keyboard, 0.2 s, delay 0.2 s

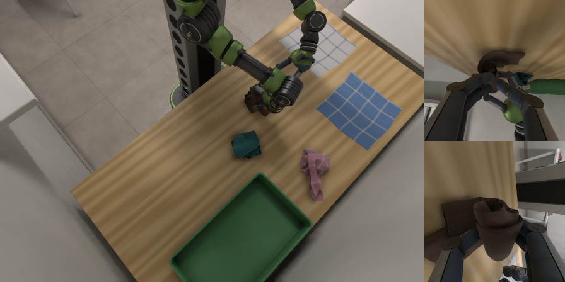R 184 918 525, -39 66 65, -34 -75 56, 9, tips 0 -10 142, 12 16 146, -12 16 147. L 265 883 561, -67 60 -44, 54 0 -84, 4, tips 0 11 146, 12 -10 147, -12 -10 147. Base. Camera 1750, 1 94 33, 100 -1 0

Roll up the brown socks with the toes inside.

R> r1 w1 i4 j2 x9
